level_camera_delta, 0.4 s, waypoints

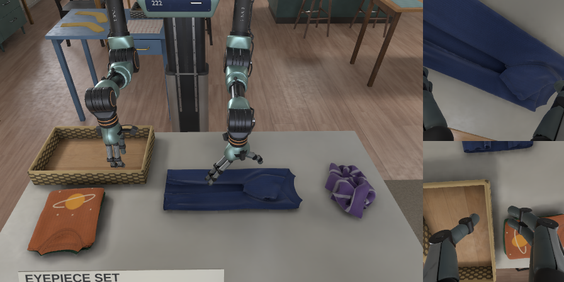R -308 720 738, 5 100 0, 1 0 -100, 47, tips 0 -33 146, 12 32 147, -12 32 146. L 85 783 722, 0 100 0, 90 0 43, 126, tips 0 101 126, 12 -102 129, -12 -102 129. Base. Camera 872, 0 66 75, 100 0 0

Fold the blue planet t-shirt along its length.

R500500500500500500501t500500500i500500500m500500500 L500530499500500500500t500501499i500500500m500500500 B500500500
